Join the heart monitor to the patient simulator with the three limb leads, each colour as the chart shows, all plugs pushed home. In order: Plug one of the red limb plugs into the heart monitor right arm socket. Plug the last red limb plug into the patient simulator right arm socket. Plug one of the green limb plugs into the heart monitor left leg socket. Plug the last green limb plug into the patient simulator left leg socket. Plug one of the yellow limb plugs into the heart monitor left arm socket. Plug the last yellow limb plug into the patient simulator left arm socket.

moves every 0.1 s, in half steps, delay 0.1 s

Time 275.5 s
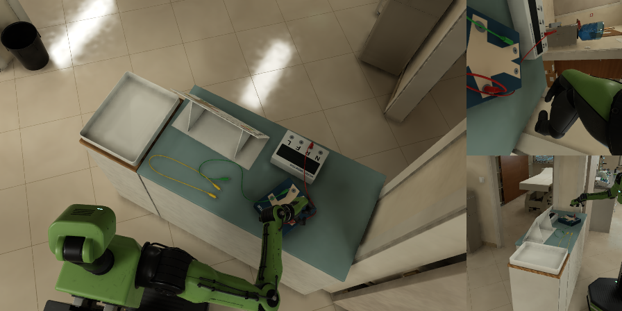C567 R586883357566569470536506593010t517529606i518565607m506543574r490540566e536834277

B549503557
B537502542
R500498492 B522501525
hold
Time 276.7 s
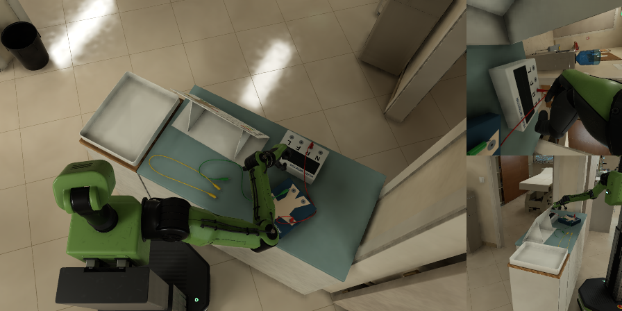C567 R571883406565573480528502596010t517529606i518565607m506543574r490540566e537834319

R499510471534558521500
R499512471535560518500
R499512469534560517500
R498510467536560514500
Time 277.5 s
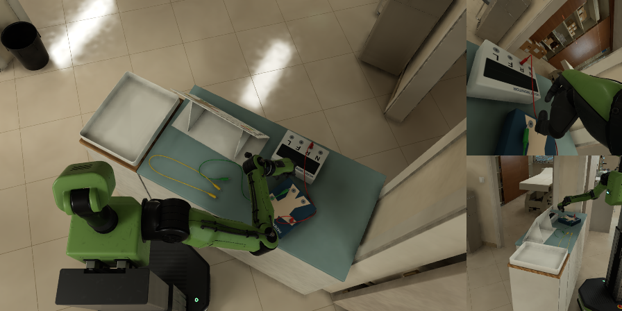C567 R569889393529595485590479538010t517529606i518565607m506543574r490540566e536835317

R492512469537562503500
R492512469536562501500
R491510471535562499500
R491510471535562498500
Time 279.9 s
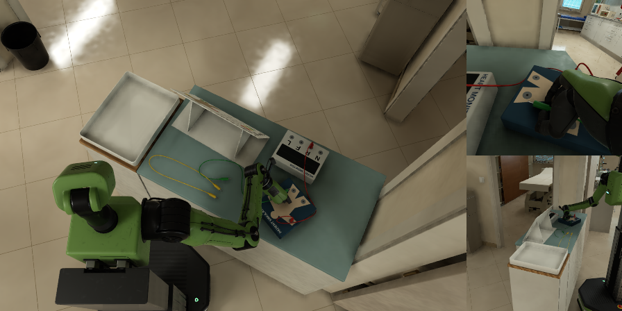C567 R570913382533591524559500419010t517529606i518565607m506543574r490540566e523849323

hold
Ri500499501
R500502500500500500500
Rt500504501i500496501
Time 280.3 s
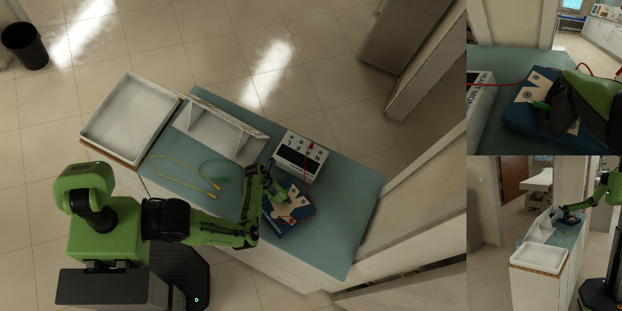C567 R570913382533592524559500419010t517529606i518565607m506543574r490540566e523849323

Ri500495500
hold
R500504500t500503500i501494500
Ri501495500
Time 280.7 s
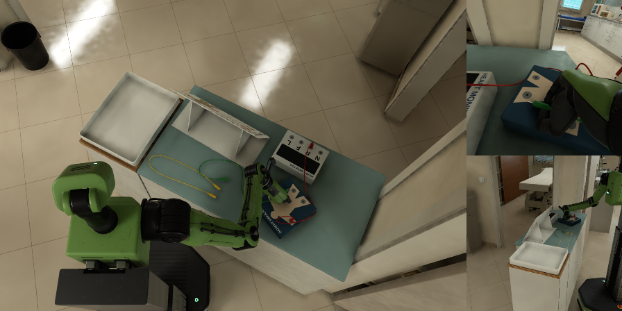C567 R570913382533592524559500419005t518532607i518562608m506543574r490540566e523849323

Ri501495500
Rt500502500i501495500
Rt500500499i500498499
Rt500503497i500496497m500500498r500500498
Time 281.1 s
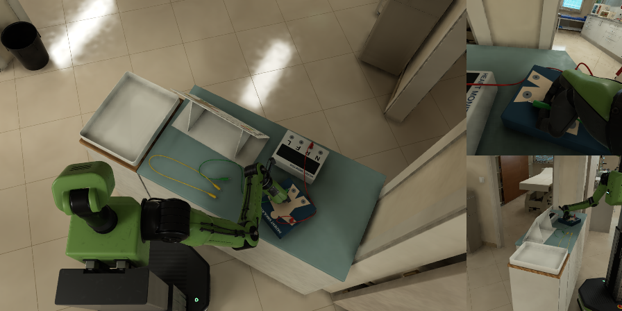C567 R570913382533592524559500419002t518533607i519558608m506543574r490540566e523849323

Rt500506496i501494496m500500497r500500497
Rt500507497i501494497m500500497
Rt500507498i501493498m500500497r500500497
R500498500m500500497r500500497
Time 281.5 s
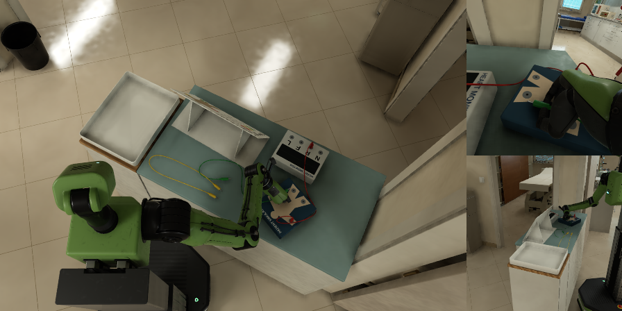C567 R570914382532592524559500419001t518534605i519557607m506543571r490540563e523849323

R500492500499500498500i501493497m500500497
R500482500t501507497i502492496m500500497r500500497
R500470500499500496500t501505498i501495497m500500497
R498460501498498494500t500502499i500497499m500500497r500501497
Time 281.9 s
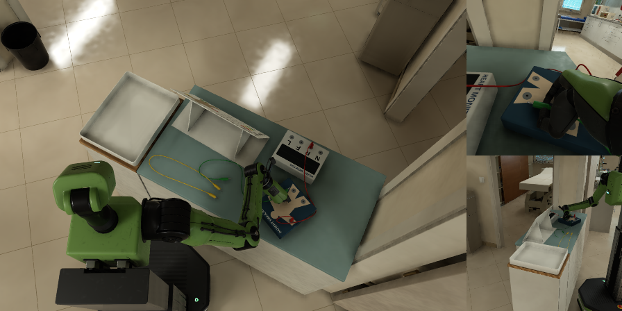C567 R570913382533591523559500419000t517535606i518557608m506543568r490540561e523849323

R500452500492490494500m500501498
R505448503484480497500r500501499
R509454508477462501500i501496498r500501500
R514464512470448503500
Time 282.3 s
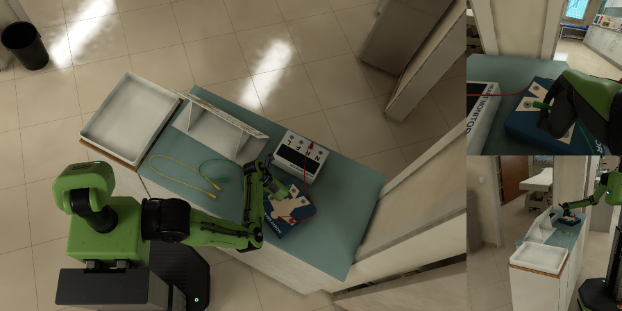C567 R570903382535591521564493424001t517534606i518557608m506544565r490541557e527846321

R517470514465442502500
R518470517465442502500
R519472519465442501500
R520474523464440499500
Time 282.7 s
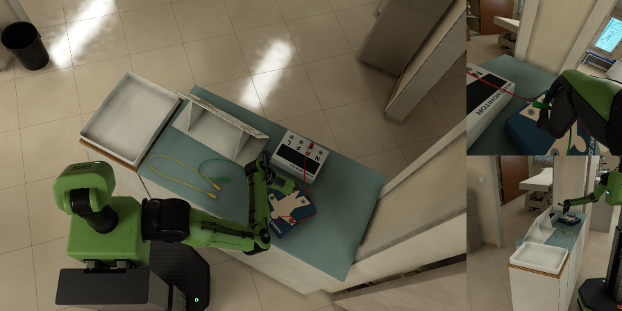C567 R573897384528595512586482452001t517534606i519557608m506544565r490542558e532840318

R520478523463440497500
R518482524463442497500
R515486529463442497500
R515490533465442496500t501503498
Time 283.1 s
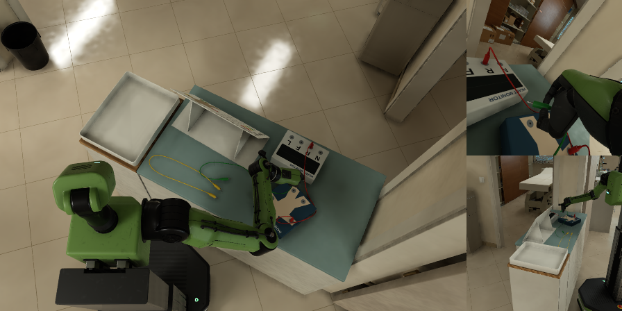C567 R577892389527596496596474503001t517534606i519557608m506544565r490542558e537835317

R515490541467442494500
R515490548469440493500
R516488558472438490500t500504498i501495497
R516486566475436487500t500505498i501494497m500501499r500501499
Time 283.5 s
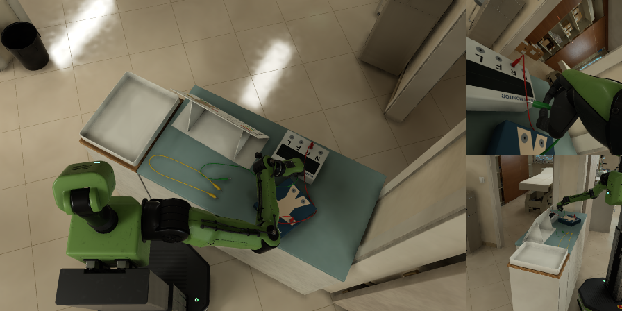C567 R581889396534593486585476547001t518534606i519557608m506544565r490542558e538833319

R517480574480436483500t500506498
R516478579483436480500t500506497i501493496m500501498
R515478581488438476500t500507497i501492496m500500499r500500499
R513478584491438471500t501507497
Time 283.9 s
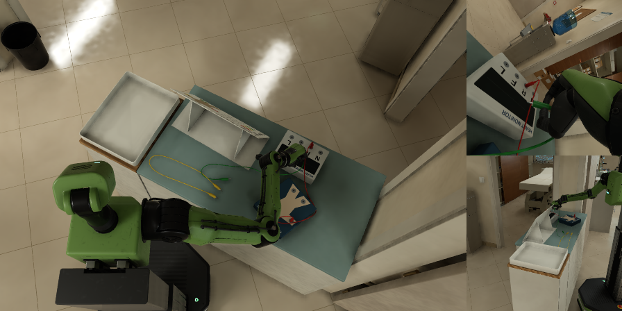C567 R584886409548587489557479579002t518534606i519557608m506545564r490543557e538833324

R512474584494438466500
R508470581497440463500
R505468578500444460500
R502468575503450457500
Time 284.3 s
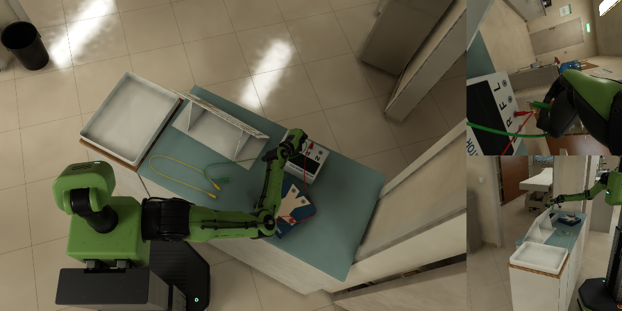C567 R588881427566575508514478596001t518534606i519556608m506545563r490543556e535835330

R500472561505460461500
R499478544505472469500t501508497
R499486523503486482500
Rt500506498i501494497
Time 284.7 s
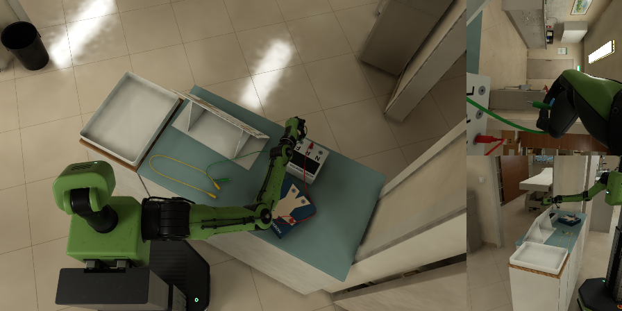C567 R588874443578552534474478594001t518534606i519556608m506545563r490543556e532837337

R500498500t500504498i501496498
Rm500500501r500500501
hold
Rm500499502
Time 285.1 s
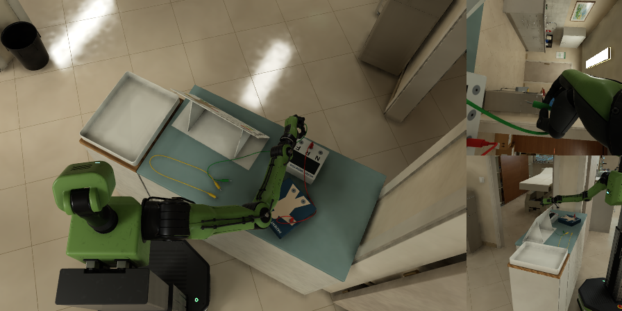C567 R588873444579550536471478593002t517534606i519557608m506545563r490543556e532837338

hold
hold
hold
hold
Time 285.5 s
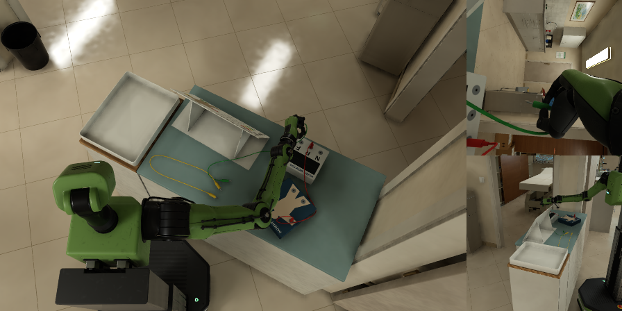C567 R589873444579550536472478593001t517534606i519557608m506544565r490543557e532837338

hold
R500506500e500506500
R500520500e500522500
R498538501e500538500
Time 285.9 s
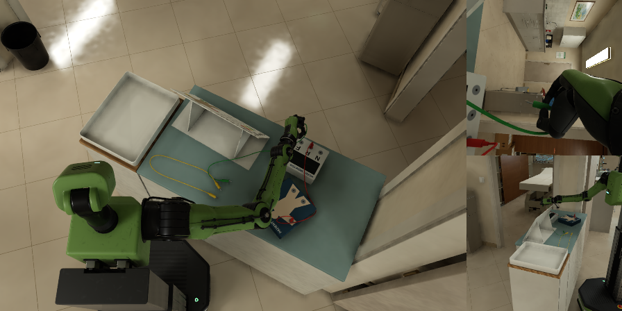C567 R589873444579550536472478593001t517534606i519557608m506544565r490543557e532838338

R498548501e500546500
R500550500e500548500
R500540500e501542497
R497524499e501528497
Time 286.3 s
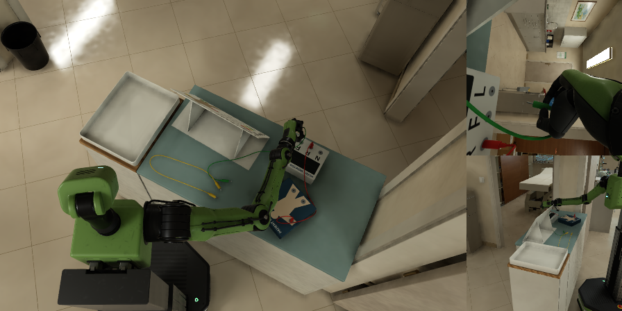C567 R589883444579550536472478593001t517534606i519557608m506544565r490543557e532846338

hold
R500500500
hold
hold
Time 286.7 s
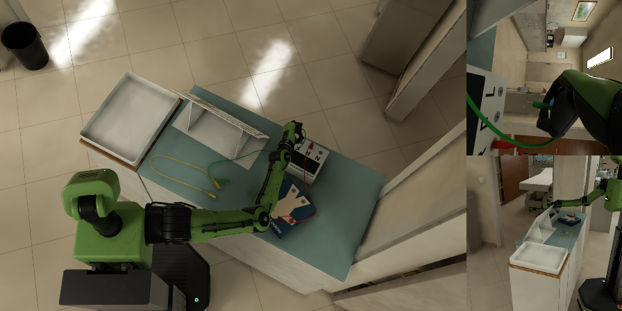C567 R588885444579550536472478593001t517534606i519557608m506544565r490543557e532850338

hold
R510514497492504494500
R519528494484508490500
R524544488479508488500
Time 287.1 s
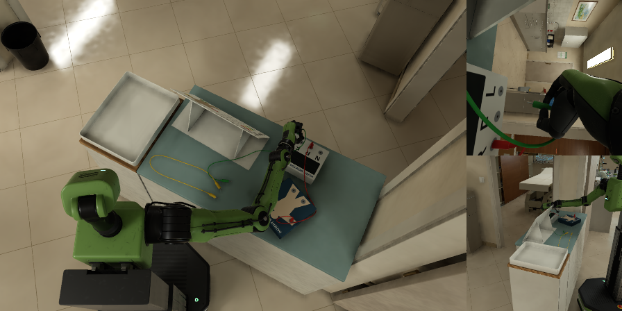C567 R589886444580550534472480594001t517534606i519557608m506544565r490543557e532850338

R525548486480506489500
R517536488486504494500
R507512496495502497500
hold
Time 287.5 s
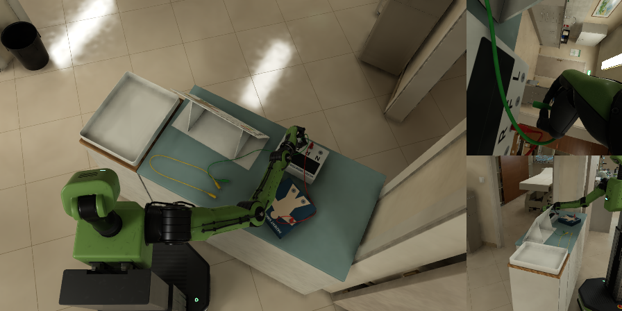C567 R594895441584548524476494597001t517534606i519557608m506544565r490543557e529852343

hold
hold
R500508500502498499500
R502514499502496499500
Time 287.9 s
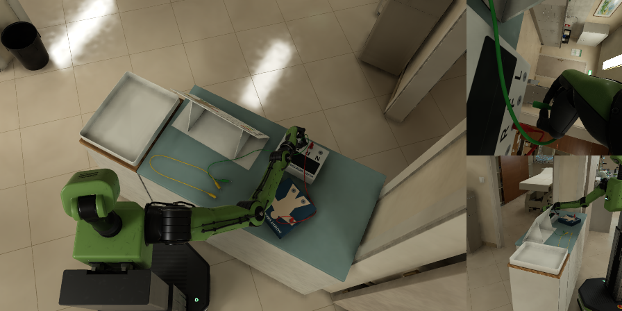C567 R594895441585548524476495597001t517534606i519557608m506544565r490543557e528852343

R500516500
R500510500
R500508500
R500508500
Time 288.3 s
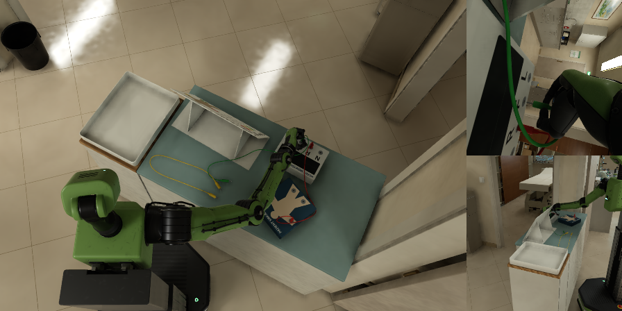C567 R594897441584547526474494596001t517534606i519557608m506544565r490543557e528852345

R498508501
R498506501500498500500
R500506500
R500506500
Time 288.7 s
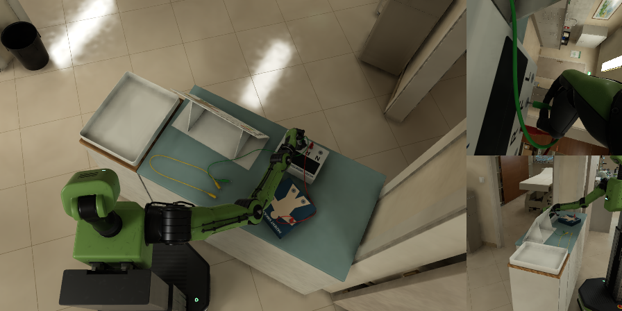C567 R594899441584547526474494596001t517534606i519557608m506544565r490543557e527852345

hold
R499504498
Ri501494497
Ri501495498
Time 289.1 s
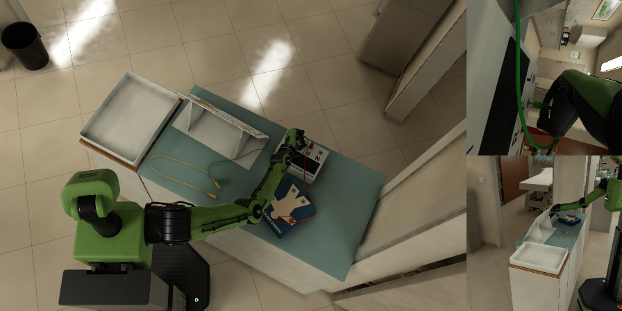C567 R594900441584547526473494596001t517534606i519557608m506544565r490543557e527853346

Rt501505498i501494497m500501499
Rt501507497i501493496
R503502501t501508496i501491495m500501498r500500499
Rt502509496i502490495
R501506502t502510496
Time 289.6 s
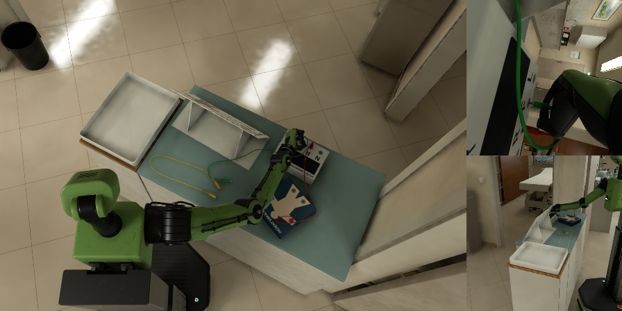C567 R594900441584547526473494596001t517535606i518557608m506545564r490543557e527853346

R500510500
R501512497
R501514497
hold
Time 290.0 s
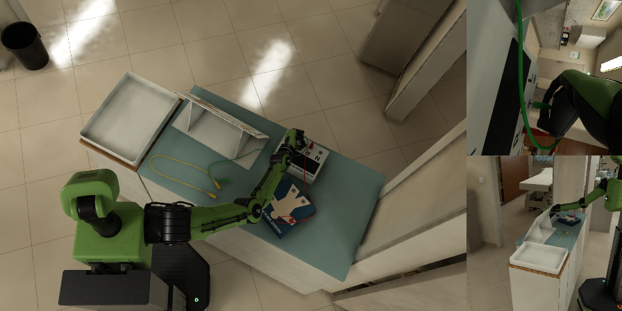C567 R594900441584547527473493596001t517535606i520556608m506545563r490543556e526853347

hold
hold
R502504499t502507497i501491496
R502502499t501503499i500497499
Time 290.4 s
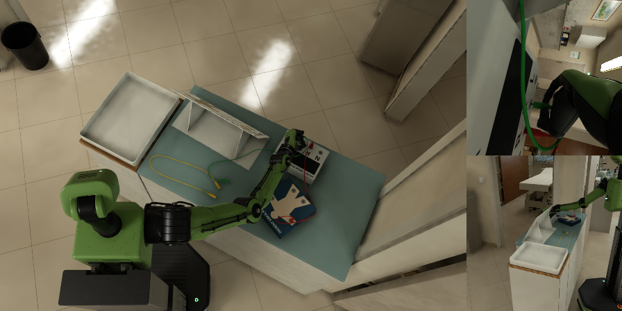C567 R594901441584547527473493596001t517535606i520556608m506545563r490543556e526853347

Rt500499500i500501500
R502500499t500498500i499502500
R502492499t500497501i500503499
R500484500
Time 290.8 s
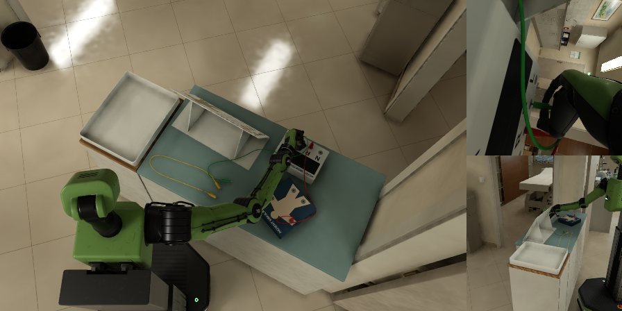C567 R594901441584547526473494596003t517534606i520558609m506545563r490543556e526853347

R498478501500500500500t500498500
R497480499t500501499i499502500m500499504r500499503
R497486499m500498507r500498506
Ri498501500m500498507r500497507
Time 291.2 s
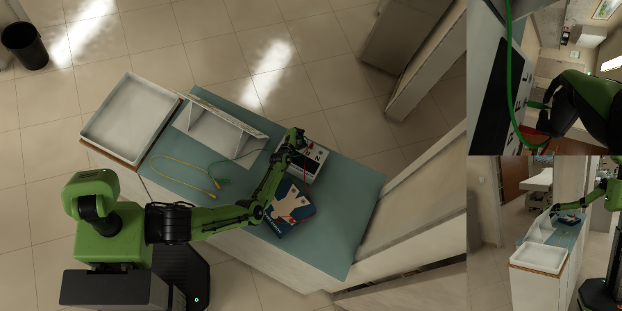C567 R594898441584547526474494596006t517531607i520560608m506545564r490542556e528852344

Rm500500506r500499506
Rm500500505r500500504
Rt500504500i500496500r500500503
Ri500495500
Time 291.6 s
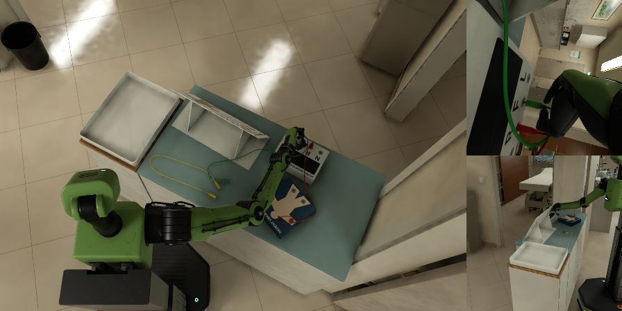C567 R594897441584547526474494596005t517533606i518561608m506543572r490540564e528852344

Rt501504500i501495500r500500501
Ri501495500
Ri501495500
R500500500t500501500i500495499
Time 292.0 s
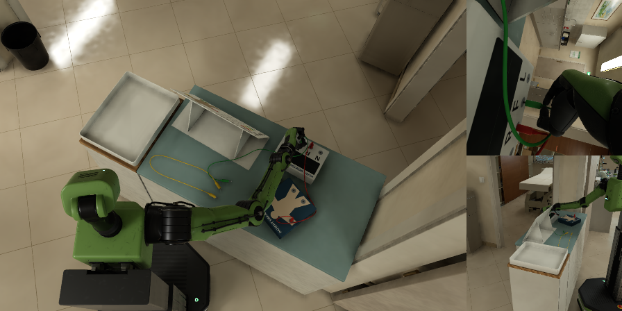C567 R594897441584547526474494596000t518537606i519556608m506543574r490540566e528852344

Rt500501499i500497498
Rt501508495i502492494m500500498r500500497
Rt502516491i503485490m500500497
Rt502517490i503484489m500500497r500500497
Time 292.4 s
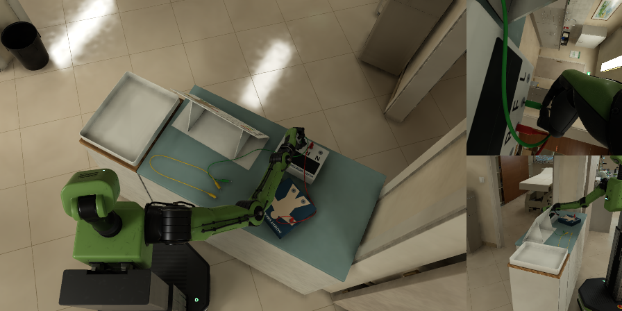C567 R594897441584547526474494596000t518536606i519553608m506543574r490540566e528852344

Rm500500497r500500497
Rt502513492i502487491m500500497r500500497
Rt502508496i502491495m500500497r500500497
R500502500m500500497r500500497
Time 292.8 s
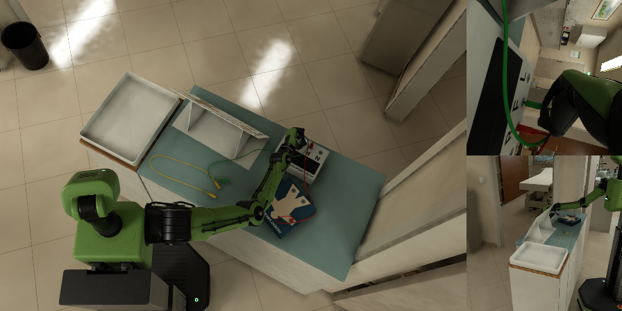C567 R594897441584547526474494596000t517537606i519553608m507543570r490540562e528852344

R502508499t501508496m500500497
R503516497t500510494i498490493m500500497r500501497
R503522497t500512493i497488492m500500497
R503524497t502514492i499487491m500501498
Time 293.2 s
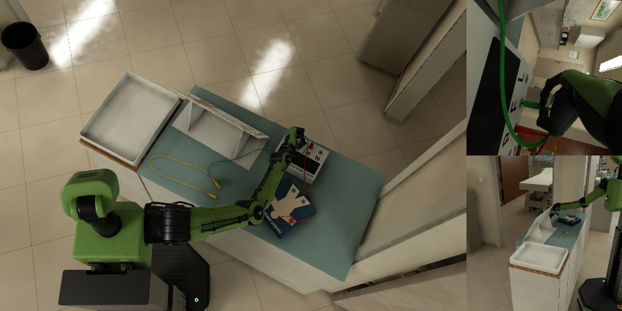C567 R594896442584547527473493596000t518536607i524553609m507543566r490540559e528852345

R503524497t503515492i502485490m500501498r500501499
Rt504516491i503484489m500501499
Rt505517490i504484489m500501499r500502499
hold
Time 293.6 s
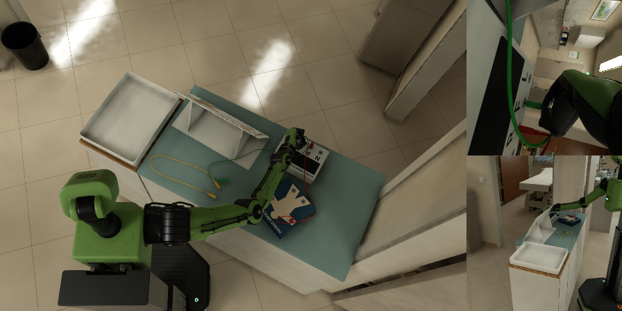C567 R594898441584546527473493596000t515538606i519553608m507544563r490542556e527852346

hold
R503516497t505520487i504481486
R503512495t505520486
R505514494i505480485
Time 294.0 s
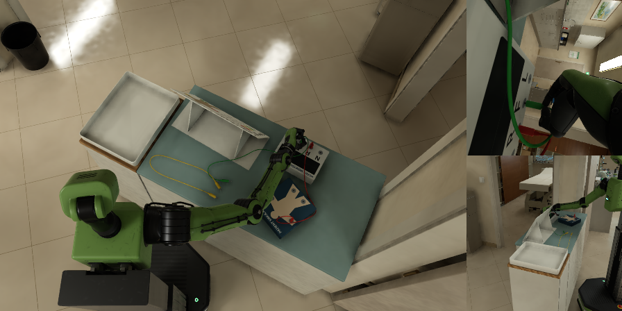C567 R594898441584547527473493596000t515538606i519553608m507545563r490543556e527852346

R505518494t505521486
R503522495
R503524495
hold
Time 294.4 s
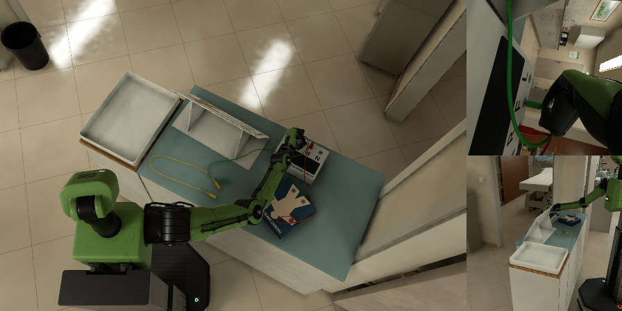C567 R594898441584547527473493596000t515538606i519553608m507545563r490543556e527852346

hold
hold
hold
R501510497t505520486
R502502499t504512492i503489491m500499503r500499503
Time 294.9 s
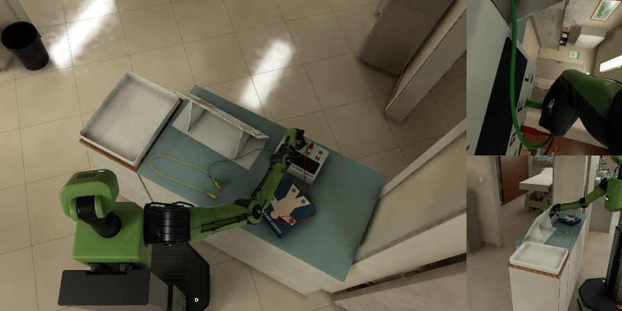C567 R594899441584547527473493596000t515538606i519553608m507545563r490543556e527852346

Rt503499498i500503498m500499504r500497506
Rt502491502i499511500m500499510r500498506
Rt502489503i498512501r500498507
R497498499t501489503i499510501r500499505
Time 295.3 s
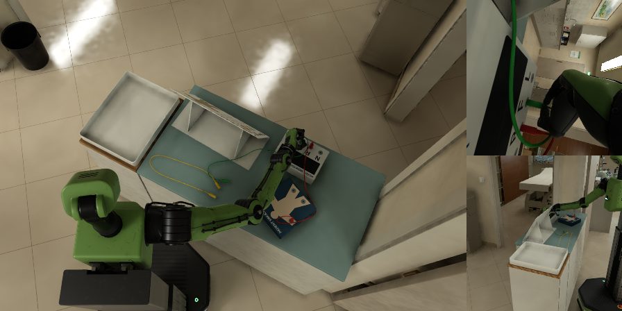C567 R594899441584547526474494596002t517534606i518559607m507543570r490541561e527852345

R489492497t500497499i499503500
R481484493499498503500m500500502
R472470490t500502499i500499500
R466458485498496501500
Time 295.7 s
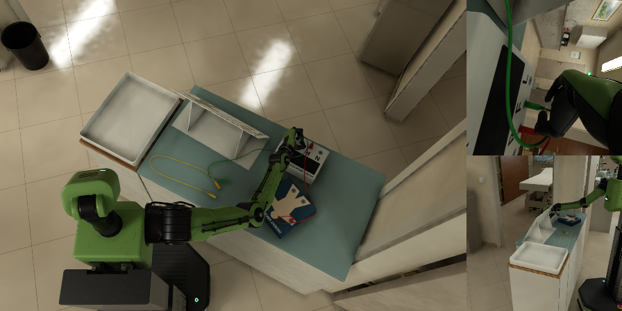C567 R592897440584548526473494596011t518528606i517565608m507544574r490540566e528853342

R459452471494488494500
R455458451489478485500
R443490430480470483500
R432526416472468484500
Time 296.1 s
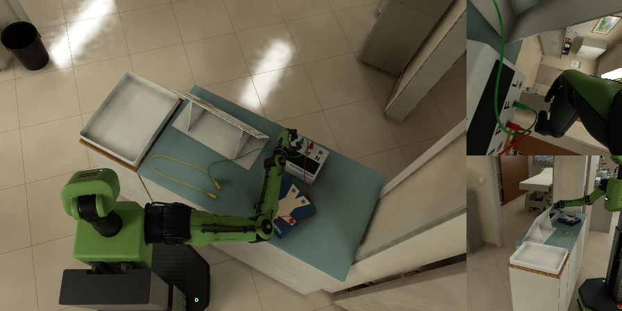C567 R585889435584545531465499594010t518529607i517565608m507544575r490540566e535849329

R418544419471468488500
R407544429472470492500
R395538445480476498500
R386532458486480502500
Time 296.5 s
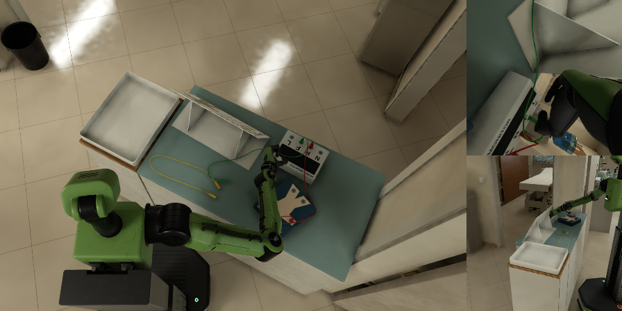C567 R569895420580545541447520582010t518529607i517565608m507544575r490540566e541840313

R381526468492486507500
R380522472496488508500
R380518479499492511500
R378514485502494514500
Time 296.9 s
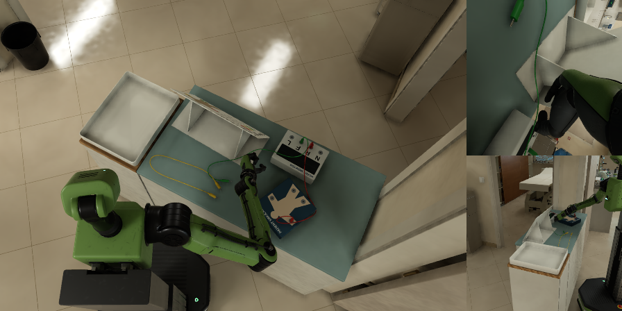C567 R542901413573550547436523573010t518529607i517565608m507544575r490540566e537846306

R376508492505498515500
R378504498505500517500
R378502504506502519500
R379500508504502520500
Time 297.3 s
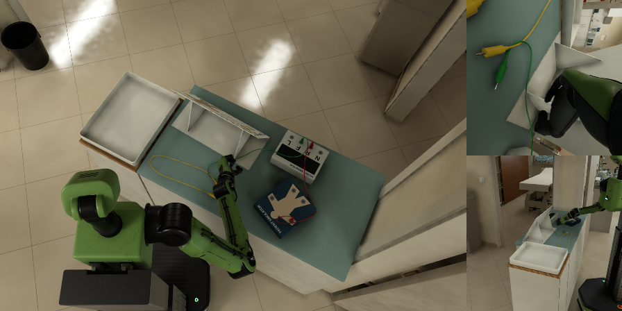C567 R519903412567556549433515573010t518529607i517565608m507544575r490540566e520861301

R377498509504502520500
R380496510502502520500
R400496508502500518500
R426498506500500513500
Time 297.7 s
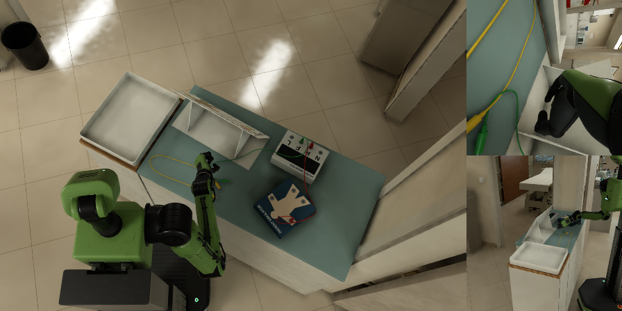C567 R492903414558565550433503574010t518529607i517565608m507544575r490540566e494875302

R459500502
R484500501499500504500
hold
hold
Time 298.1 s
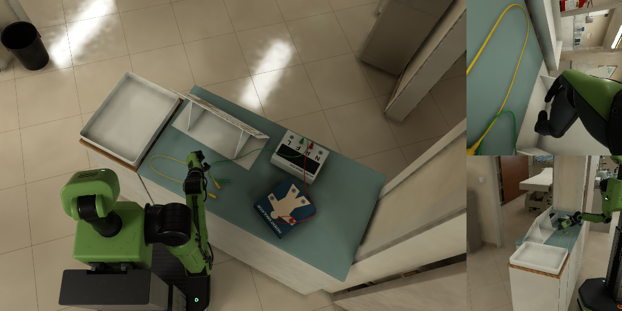C567 R485902415555567549433500574010t518529607i517565608m507544575r490540566e483878303

R500502500500500500500
R500500500
R500500500 B500500495
B500500482
